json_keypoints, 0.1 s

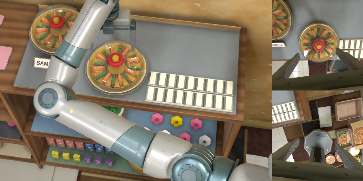R 356 65 1145, 0 0 -100, 0 -100 0, 128. L 386 673 1004, 1 0 -100, 45 -89 0, 128. Base. Camera -352 167 2213, 44 25 -86, 47 -88 -1
{"right": {"points": [356.7, 64.7, 1264.9, 356.3, 138.5, 1144.8, 356.3, -9.5, 1145.1]}, "left": {"points": [385.1, 673.0, 1123.6, 419.3, 606.9, 1003.9, 352.2, 738.5, 1003.2]}, "base": [0.0, 0.0, 0.000]}

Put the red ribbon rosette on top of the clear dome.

{"right": {"points": [356.7, 64.5, 1264.9, 356.4, 138.4, 1144.8, 356.4, -9.6, 1145.0]}, "left": {"points": [382.3, 674.1, 1132.6, 416.3, 608.1, 1012.8, 349.2, 739.7, 1012.3]}}
